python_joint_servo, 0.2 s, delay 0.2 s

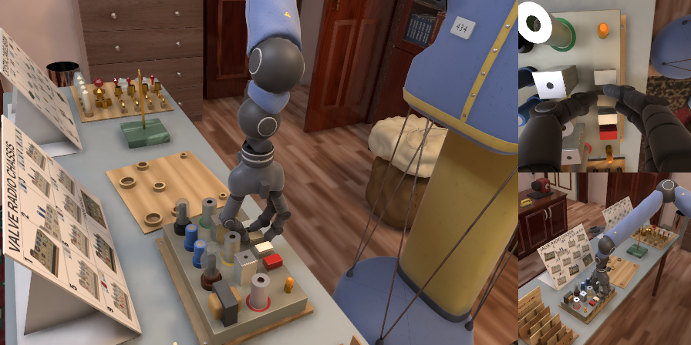R joints 107 7 -126 93 -55 16 1, 769 67 82, -3 2 -100, -99 11 3, 17, tips 0 -22 175, 15 7 173, -15 28 178. Torso joints 719. Base. Camera 1089 616 651, -42 -72 -55, -89 46 8
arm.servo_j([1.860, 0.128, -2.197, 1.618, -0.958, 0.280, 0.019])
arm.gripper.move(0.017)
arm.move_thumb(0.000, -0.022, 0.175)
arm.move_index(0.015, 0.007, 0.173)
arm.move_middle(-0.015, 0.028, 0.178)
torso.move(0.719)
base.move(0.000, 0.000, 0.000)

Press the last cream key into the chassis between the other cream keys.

arm.servo_j([1.863, 0.129, -2.194, 1.625, -0.960, 0.282, 0.022])
arm.gripper.move(0.020)
arm.move_thumb(0.000, -0.024, 0.176)
arm.move_index(0.015, 0.009, 0.173)
arm.move_middle(-0.015, 0.031, 0.178)
